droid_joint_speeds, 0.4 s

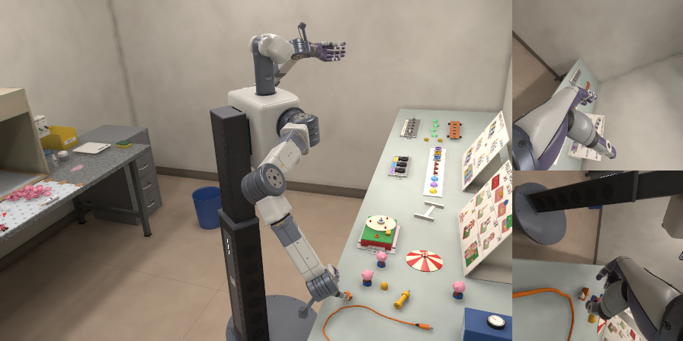R joints 95 145 -147 82 -30 72 -23, -2 -507 47, 70 -2 -71, 3 100 0, 30, tips 15 16 124, 15 78 125, 6 44 74, -10 40 66, -21 39 60. L joints 87 49 -44 130 -140 96 -15, 540 184 662, 82 -57 3, -54 -76 36, 96, tips 15 12 123, 21 -106 124, 4 -106 125, -13 -107 122, -28 -104 102. Torso joints 791. Base. Camera -667 -1398 990, 38 82 -42, 89 -45 -8

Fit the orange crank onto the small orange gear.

[0.28, 0.04, 0.01, -0.07, -0.24, -0.01, 0.18, 0.69, 0.000, 0.000, 0.000, 0.000, 0.000, 0.000, 0.000, 0.000, 0.000, 0.000, 0.000, 0.000, 0.000, 0.000, 0.000, 0.00, 0.01, 0.00, 0.00, 0.00, 0.00, 0.00, 0.00, 0.000, 0.000, 0.000, 0.000, 0.000, 0.000, 0.000, 0.000, 0.000, 0.000, 0.000, 0.000, 0.000, 0.000, 0.000, 0.001, 0.000, 0.000, 0.000]
